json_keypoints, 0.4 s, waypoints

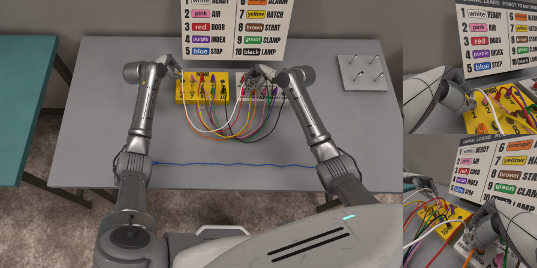R 726 -51 86, -18 56 -81, 95 33 1, 1, tips 17 39 134, 17 62 135, 7 49 67, -11 47 60. L 781 211 86, 0 -58 -81, -100 0 0, 1, tips 17 -38 135, 17 -63 137, 7 -49 67, -11 -47 60. Base. Camera 107 113 1040, 40 1 -92, 2 -100 0
{"right": {"points": [748.1, -117.4, 183.7, 716.0, -54.0, 86.4, 735.9, -47.2, 86.5], "thumb": [16.6, 38.5, 133.9], "index": [17.2, 62.4, 134.8], "middle": [6.8, 49.2, 66.9], "ring": [-10.7, 47.0, 60.1]}, "left": {"points": [781.5, 280.4, 183.2, 770.8, 210.6, 85.6, 791.8, 210.6, 85.6], "thumb": [16.5, -38.3, 134.5], "index": [16.9, -62.7, 136.6], "middle": [6.8, -48.5, 67.3], "ring": [-10.8, -47.1, 60.0]}, "base": [0.0, 0.0, 0.000]}

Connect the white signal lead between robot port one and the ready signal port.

{"right": {"points": [749.1, -116.4, 174.5, 716.4, -53.9, 76.9, 735.6, -47.3, 76.8], "thumb": [18.0, 54.7, 128.6], "index": [19.7, 47.6, 129.4], "middle": [6.7, 48.8, 67.4], "ring": [-10.6, 46.4, 60.2]}, "left": {"points": [780.6, 280.0, 175.3, 770.4, 210.2, 77.7, 790.4, 210.2, 77.6], "thumb": [21.6, -53.8, 129.6], "index": [19.4, -46.1, 130.6], "middle": [6.8, -48.6, 67.2], "ring": [-10.8, -46.5, 60.3]}}
